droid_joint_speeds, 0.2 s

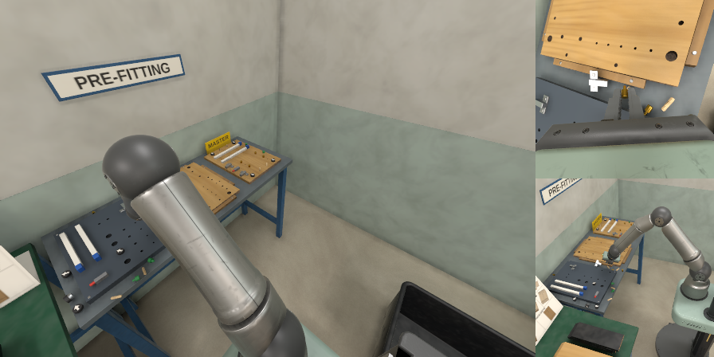R joints -2 35 -3 108 -65 24 -48, 631 -84 42, 42 -39 -82, -89 -35 -29, 10. Torso joints 471. Base. Camera -14 84 674, 49 -60 -63, -78 -63 0

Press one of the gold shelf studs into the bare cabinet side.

[1.20, -0.02, 0.74, -0.19, 1.49, -0.32, -1.55, 1.00, 0.001, 0.000, 0.000, 0.00]
